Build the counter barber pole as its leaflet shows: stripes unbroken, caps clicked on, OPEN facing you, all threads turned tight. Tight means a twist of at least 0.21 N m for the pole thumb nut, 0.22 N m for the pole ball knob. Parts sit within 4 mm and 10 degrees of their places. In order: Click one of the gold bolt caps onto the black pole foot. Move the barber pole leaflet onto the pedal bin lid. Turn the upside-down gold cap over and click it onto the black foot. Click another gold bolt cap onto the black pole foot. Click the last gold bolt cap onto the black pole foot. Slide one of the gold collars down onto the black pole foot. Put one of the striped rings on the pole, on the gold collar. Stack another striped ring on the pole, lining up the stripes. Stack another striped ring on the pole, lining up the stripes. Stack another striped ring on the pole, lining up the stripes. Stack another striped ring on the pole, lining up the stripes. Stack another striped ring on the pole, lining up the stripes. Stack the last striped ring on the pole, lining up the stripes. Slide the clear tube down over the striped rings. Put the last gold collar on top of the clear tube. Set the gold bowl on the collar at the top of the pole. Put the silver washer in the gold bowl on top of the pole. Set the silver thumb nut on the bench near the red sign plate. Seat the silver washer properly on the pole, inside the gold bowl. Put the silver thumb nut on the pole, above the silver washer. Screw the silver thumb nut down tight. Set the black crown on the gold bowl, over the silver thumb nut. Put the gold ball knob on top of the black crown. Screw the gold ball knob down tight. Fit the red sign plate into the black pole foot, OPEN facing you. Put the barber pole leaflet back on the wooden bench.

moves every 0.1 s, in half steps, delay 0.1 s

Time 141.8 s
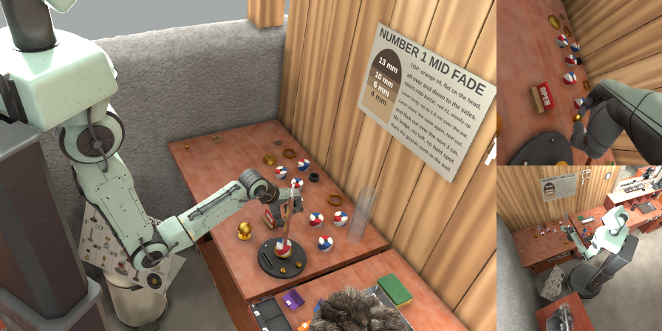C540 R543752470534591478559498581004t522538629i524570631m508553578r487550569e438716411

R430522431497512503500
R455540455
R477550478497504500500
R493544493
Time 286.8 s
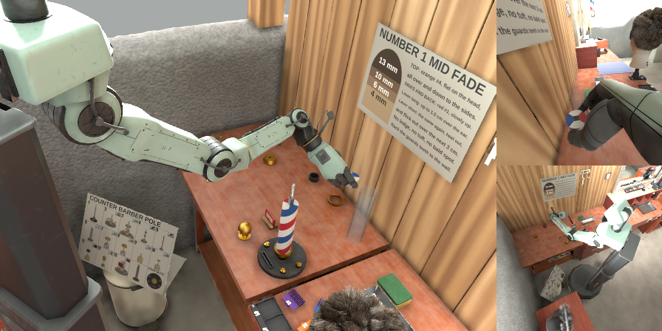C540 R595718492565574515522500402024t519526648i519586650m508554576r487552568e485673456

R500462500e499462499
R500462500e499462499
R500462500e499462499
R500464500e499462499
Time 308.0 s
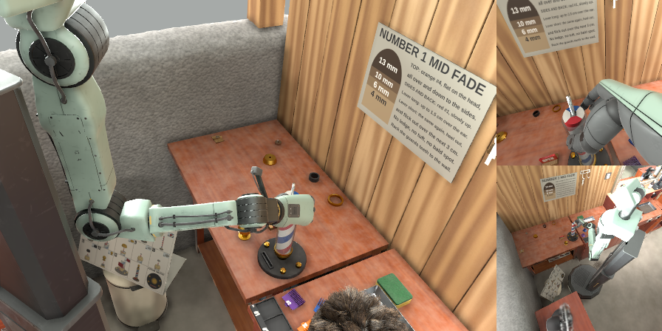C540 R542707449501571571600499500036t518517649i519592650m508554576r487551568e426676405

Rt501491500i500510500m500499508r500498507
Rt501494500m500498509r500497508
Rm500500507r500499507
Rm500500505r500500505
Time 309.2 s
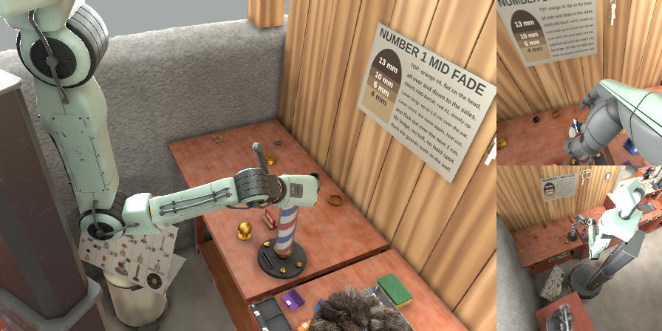C540 R543689449504574567600500495047t519510649i519602650m508552589r487549580e428676405

R535444549480522502500
R546456561480526502500
R554470573481526504500
R558482583483526505500
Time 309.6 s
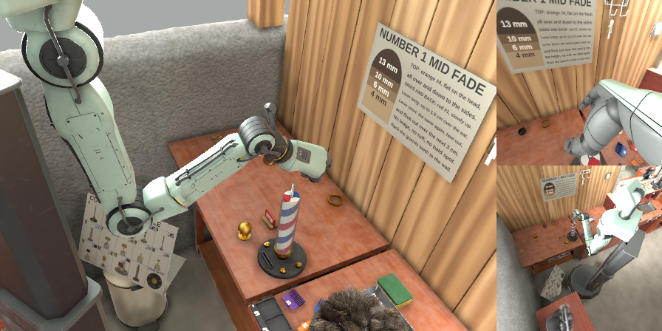C540 R552678460513583554597500477046t519511649i519601650m508552589r487549580e440676408

R562490590483528505500
R566494594483530505500
R563496591486526505500
R559496584487522507500
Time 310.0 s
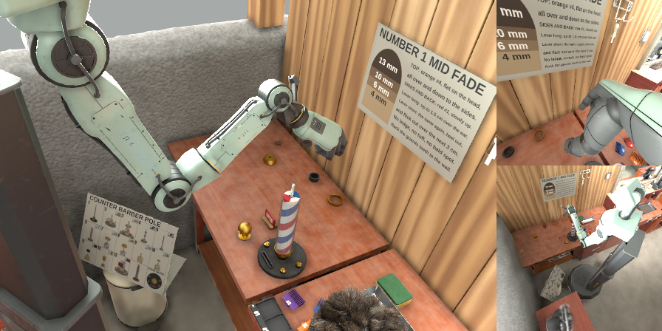C540 R566676480519590540590500456046t519511649i519601650m508552589r487549580e460670424

R555494577487520507500
R551490570488514505500
R547490563488508505500
R546488561490506507500
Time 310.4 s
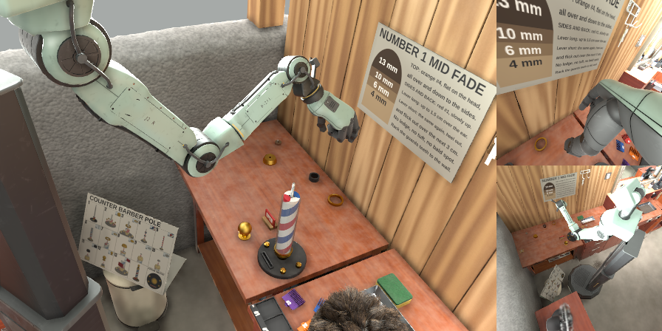C540 R579675498519594527583500444046t519511649i519601650m508552589r487549580e479654445

R543484558488502508500
R541482555488498508500
R539480551490496507500
R537476548490492507500
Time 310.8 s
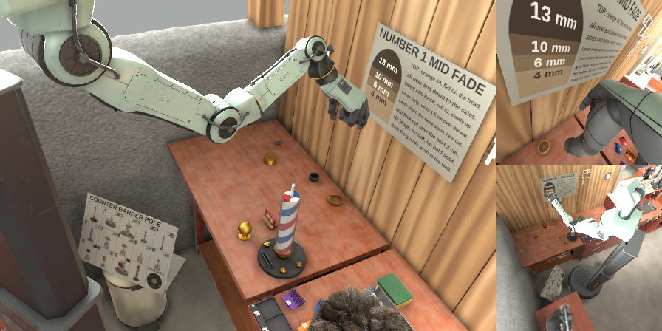C540 R587671509514597520583500444046t519511649i519601650m508552589r487549580e487641455

R531472545488486508500
R522476532491486505500
R515486519494490503500
R508494506499494501500
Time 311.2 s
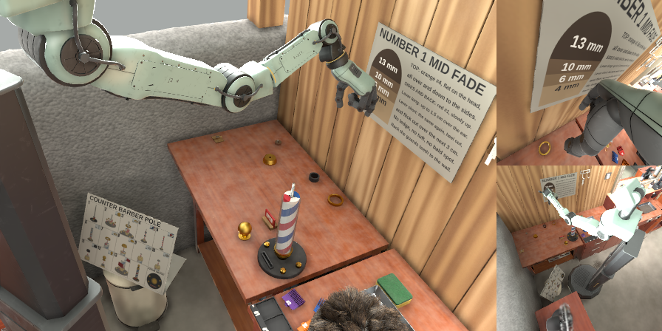C540 R593666518507599512587499451046t519511649i519601650m508552589r487549580e496623465

R503498500500496500500
hold
hold
hold
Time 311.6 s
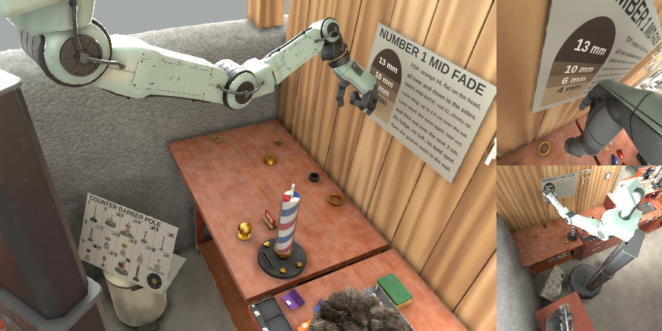C540 R593665518507599512588499453046t519511649i519601650m508552589r487549580e496623465

R500502500
R500508500e500506500
R500516500e500516500
R500522500e500524500
R500528500e500530500
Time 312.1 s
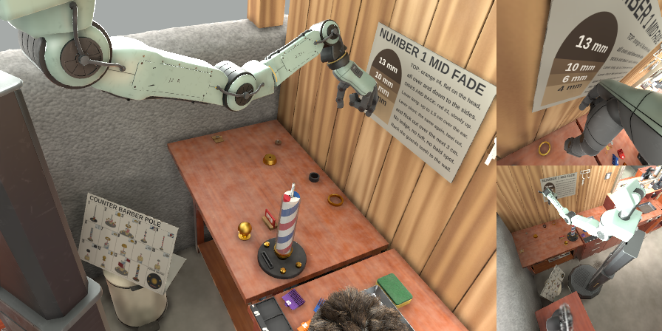C540 R593667518507599512588499453046t519511649i519601650m508552589r487549580e496624465

R500534500e500534500
R500540500e500538500
R500546500e500540500
R500546500e500540500
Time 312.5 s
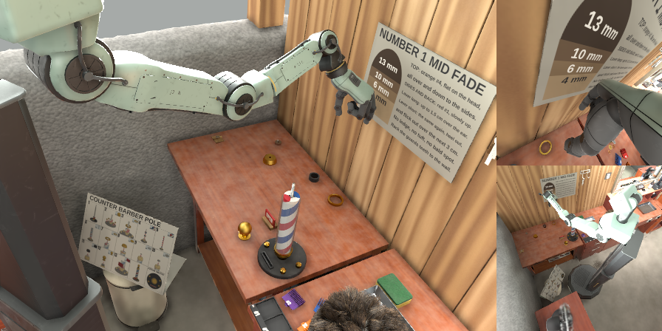C540 R593676518507599512588499453046t519511649i519601650m508552589r487549580e496634465

R500542500e500540500
R500542500e500540500
R499540499e500540500
R499536499e500538500
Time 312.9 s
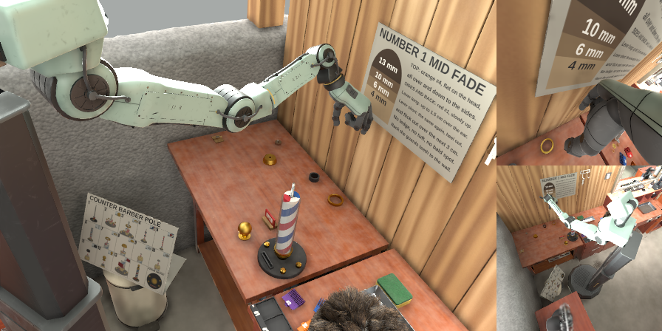C540 R593686518507599512588500453046t519511649i519601650m508552589r487549580e496643465

R500534500e500536500
R500538500e500536500
R500534500e500536500
R500534500e501536501
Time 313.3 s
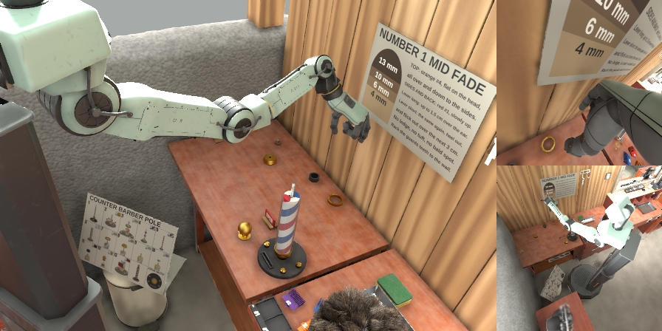C540 R593693518507599512588499453046t519511649i519601650m508552589r487549580e496649465

R500538500e500538500
R500540500e500538500
R500538500e500538500
R500536500e500538500
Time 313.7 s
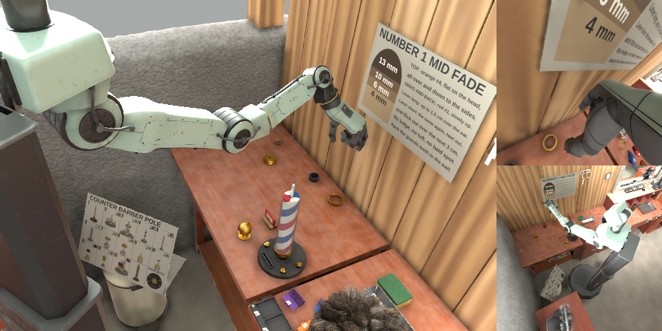C540 R593702518507599512588500453046t519511649i519601650m508552589r487549580e496657465

R500538500e500538500
R500538500e500538500
R500538500e500538500
R500534500e500538500
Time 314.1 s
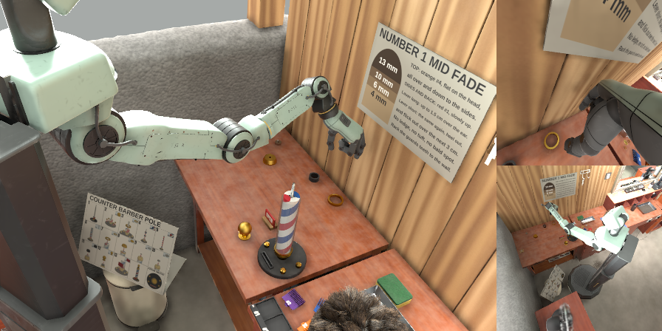C540 R593711518507599512588499453046t519511649i519601650m508552589r487549580e496668465

R500538500e500540500
R500540500e500540500
R500538500e500540500
R500540500e500540500
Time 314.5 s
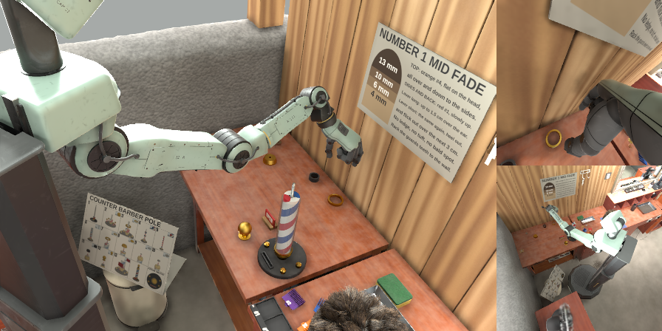C540 R593720518507599512588499453046t519511649i519601650m508552589r487549580e497676465

R499540499e500540500
R499538499e500538500
R500536500e500536500
R500536500e500536500
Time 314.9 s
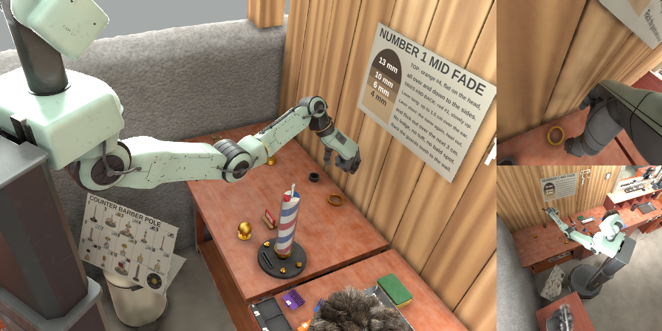C540 R593727517507599512588500453046t519511649i519601650m508552589r487549580e496683465

R500534500e500536500
R500536500e500536500
R500536500e500536500
R500536500e500536500
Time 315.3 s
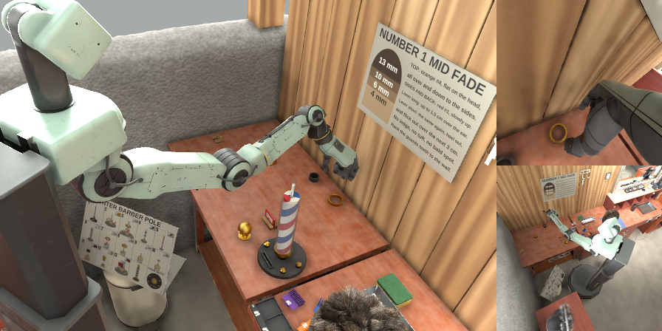C540 R593735518507599512588499453046t519511649i519601650m508552589r487549580e496691465

R499534501e500536500
R499534501e500536500
R500536500e500538500
R500538500e500540500
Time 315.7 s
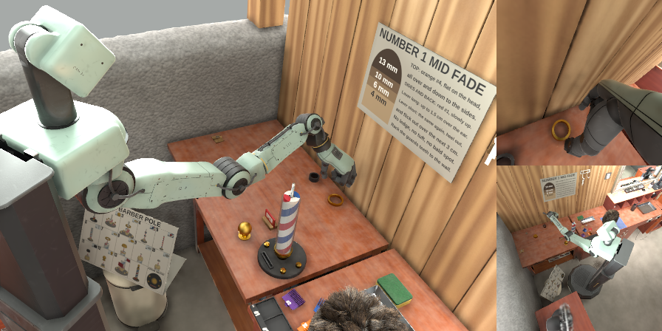C540 R593744518507599512588499453046t519511649i519601650m508552589r487549580e496701465

R500542500e500540500
R500540500e500540500
R500536500e500540500
R500528500e501538501
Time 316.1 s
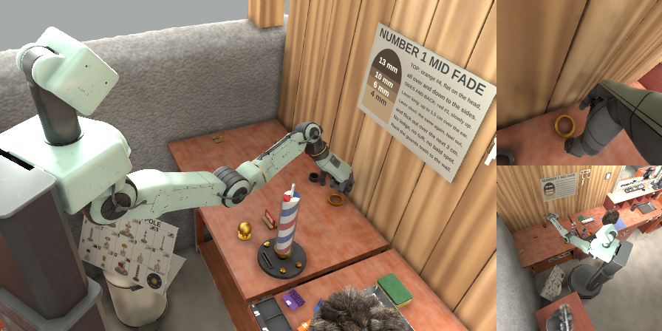C540 R593752518507599512588499453046t519511649i519601650m508552589r487549580e496708465

R500522500e501532501
R500516500e500520500
R500510500e500508500
hold
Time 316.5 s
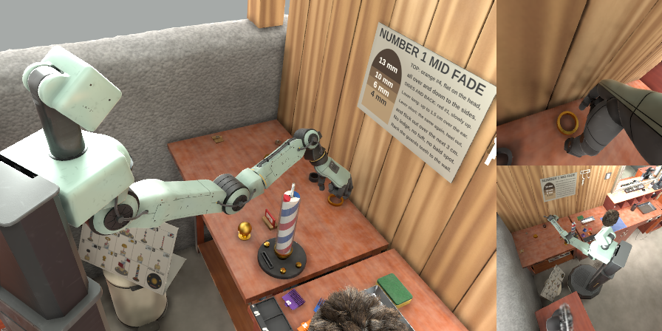C540 R593758518507599512588500453046t519511649i519601650m508552589r487549580e497715465

hold
R506514500
R513526502
R518534505
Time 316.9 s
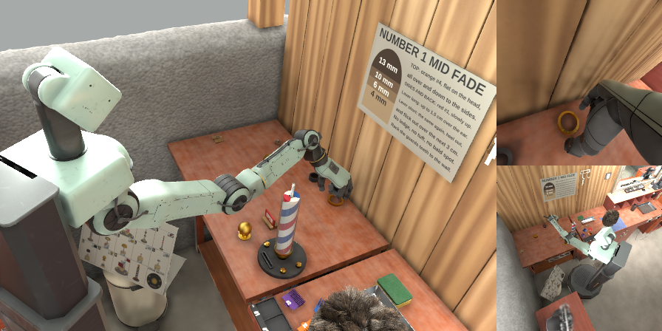C540 R594759518507599512588499453046t519511649i519601650m508552589r487549580e497714465

R518536505
R510532502
R501522501
R499510501500500500500
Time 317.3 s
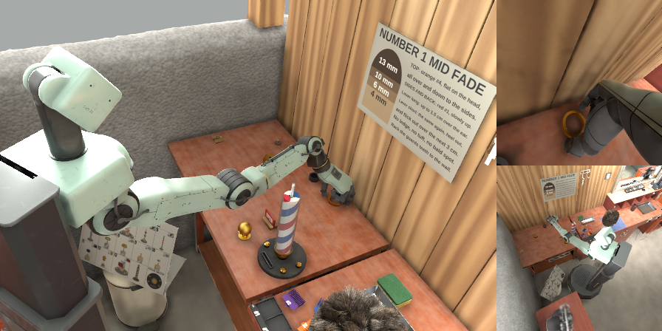C540 R597766518507599512588500453046t519511649i519601650m508552589r487549580e499709466

Rt501500500
hold
R500506500500500500500t501502500i500499500
Rt501506500i500495500
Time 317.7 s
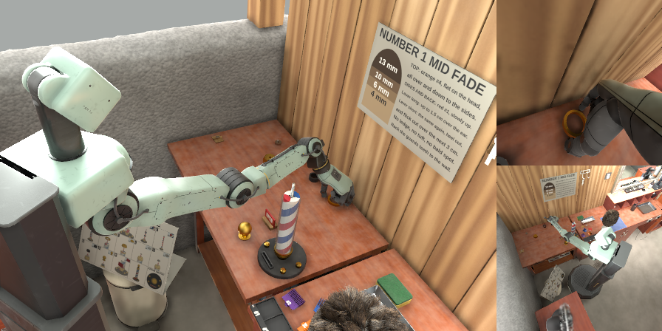C540 R597767519506599512588500453046t519511648i519601650m508552589r487549580e500709466

hold
Rt500506500
Rt500505500i500495500
Rt500505500i500495500
Rt500505500i500495500
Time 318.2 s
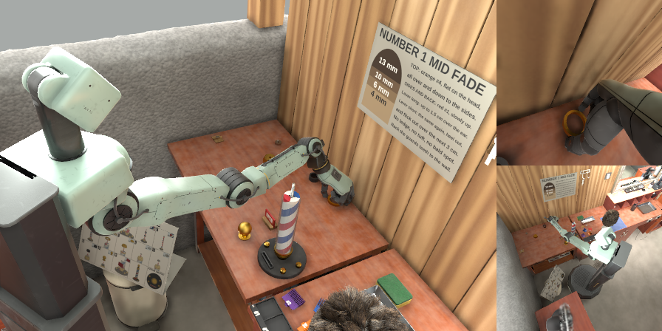C540 R597767519507599512588500453038t519516648i519595650m508552589r487549580e500709466

Ri500495500
Rt500504500i500494500
Rt500504500i500494500
Rt500501500i500498500
Rt500504500i501495499m500500499r500500499
Rt500506500i501494499m500500496r500500496
Ri501494499
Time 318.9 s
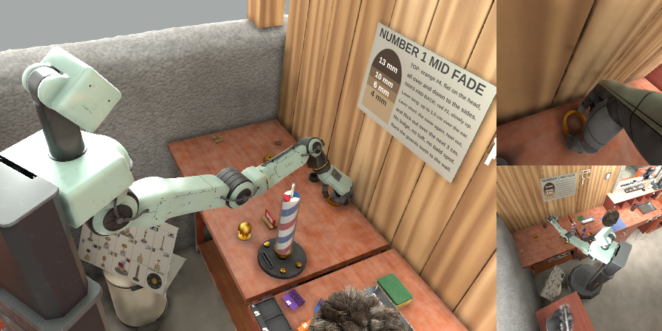C540 R597767519507599513588500453034t519517649i519591650m508552588r487549578e500709466

Rm500500496r500500496
R497500500m500500496r500500497
R497492500m500500496r500500497
R499482501
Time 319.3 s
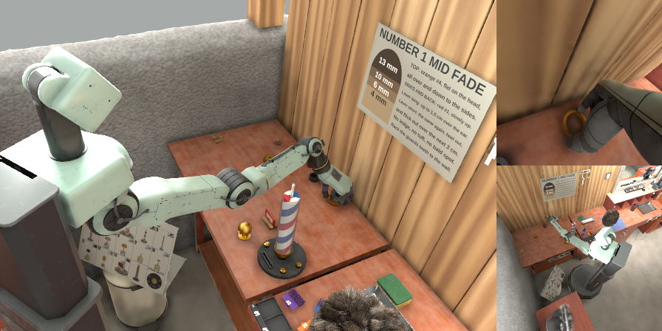C540 R597766518506599512588500453034t519518649i520590650m508552582r487549573e499710466

R500472500m500501498r500501498
R500472500
R500476500
R500488500
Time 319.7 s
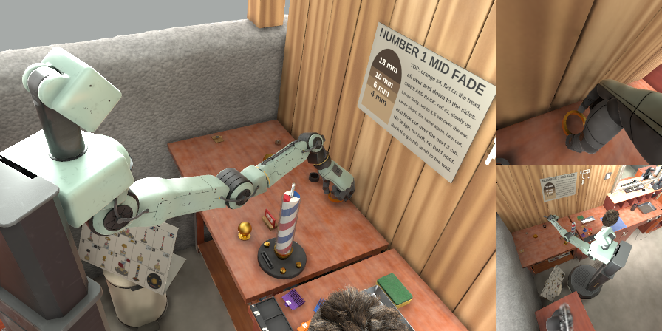C540 R597761519507599512588500453035t519518649i520590650m508553580r487550572e499709466

hold
R500498500
R500498500
hold
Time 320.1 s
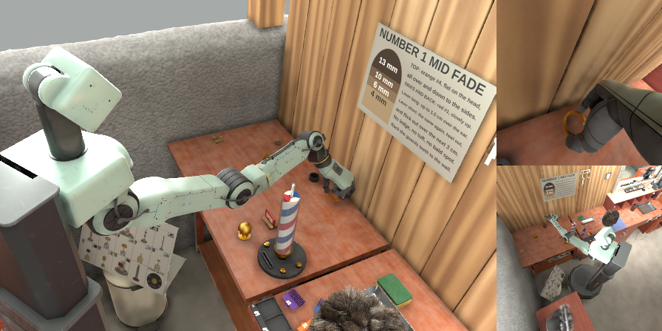C540 R597760519507599512588500453035t519518649i520590650m508553580r487550572e499709466

R500496500
R500490500t501506499m500500499r500501499e500490500
R500482500e500482500
R500476500e500474500
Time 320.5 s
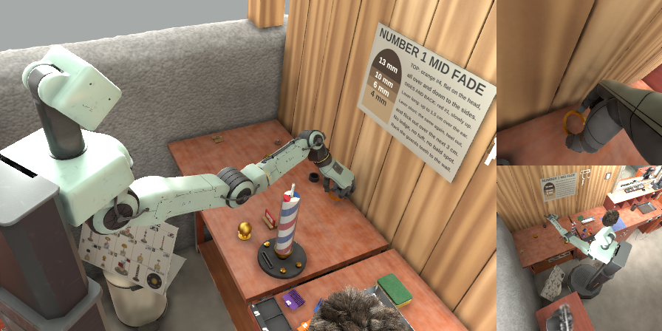C540 R597758519507599512588500453035t520518649i520590650m508553579r487551571e499707466

R500470500e500470500
R500464500e500464500
R500458500e500460500
R500452500e500458500
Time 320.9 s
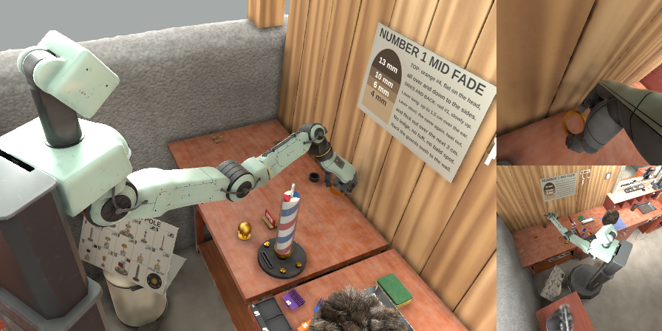C540 R597750519507599512588500453035t520518649i520590650m508553579r487551571e500699466

R499452499e500460500
R499454499e500458500
R500458500e500456500
R500456500e501458501
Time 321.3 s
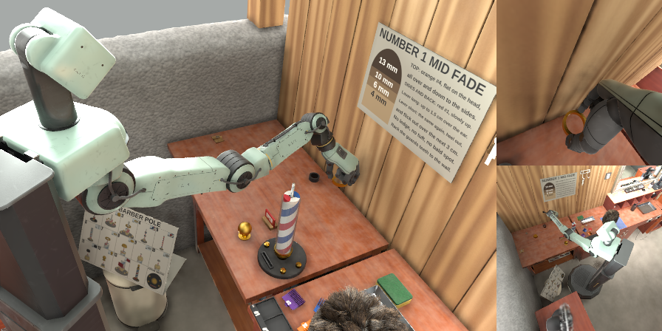C540 R597740519507599512588500453035t520518649i520590650m508553579r487551571e500690466

R499460501e500460500
R499460501e500460500
R500460500e500460500
R500460500e500460500
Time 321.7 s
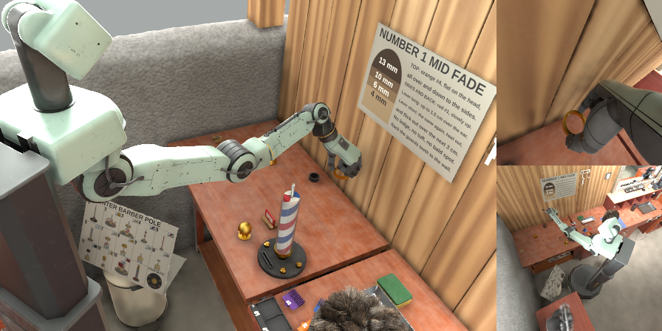C540 R597732519507599512588500453035t520518649i520590650m508553579r487551571e500683466

R500462500e500460500
R500460500e500460500
R500460500e500460500
R499460499e500460500
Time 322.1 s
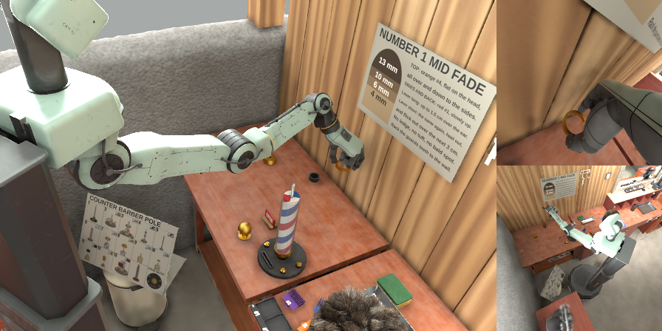C540 R597723519507599512588500453035t520518649i520590650m508553579r487551571e500674466

R499458499e500458500
R500454500e500456500
R500458500e500458500
R500460500e500458500
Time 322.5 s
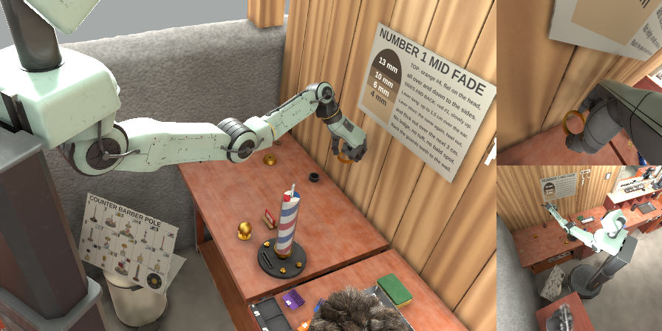C540 R597713519507599512588500453035t520518649i520590650m508553579r487551571e500665466

R500458500e500458500
R500458500e500458500
R500458500e500458500
R500460500e500460500
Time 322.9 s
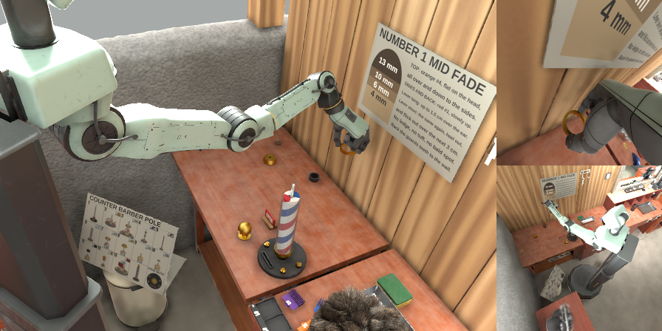C540 R597704519507599512588500453035t520518649i520590650m508553579r487551571e500656466

R500462500e500462500
R500464500e500462500
R500460500e500462500
R500460500e500462500
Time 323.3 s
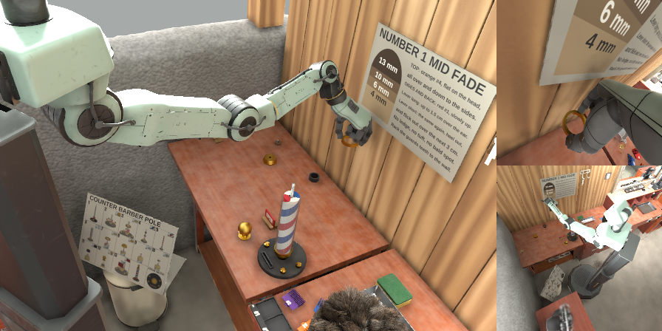C540 R597696519507599512588500453035t520518649i520590650m508553579r487551571e500647466

R499460499e500462500
R499462499e500460500
R500460500e500458500
R499458501e500458500
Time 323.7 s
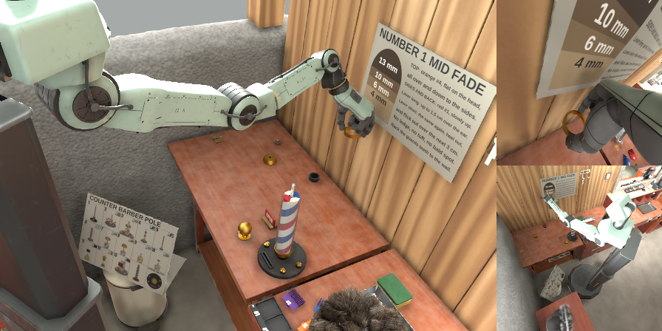C540 R597686518507599512588500453035t520518649i520590650m508553579r487551571e500636466

R499456501e500458500
R500458500e500458500
R500460500e500458500
R500460500e500458500
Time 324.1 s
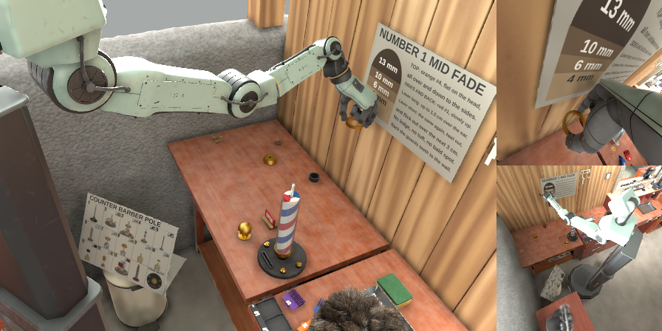C540 R597677519507599512588500453035t520518649i520590650m508553579r487551571e500627466

R500462500e500460500
R500466500e500462500
R500472500e500466500
R500480500e500474500
